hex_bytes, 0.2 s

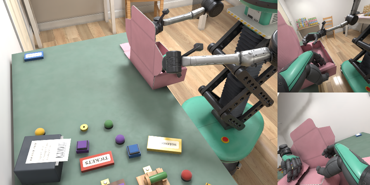R 37 606 977, 12 23 -96, -90 -39 -21, 42, tips 20 21 124, 21 78 126, 5 78 125, -10 81 122, -27 82 109. L 152 627 809, 35 89 27, 40 12 -91, 32, tips 14 -26 124, 21 -70 125, 4 -75 126, -13 -76 121, -27 -71 109. Base. Camera 1482, 0 68 74, 100 0 0

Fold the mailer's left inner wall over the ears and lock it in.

80080080080080080085A80080080080080080080080080080080080080080080080A8208188238A87FDD6680080080080080C8007FF80C7FD7FE7F1802800800800800800800
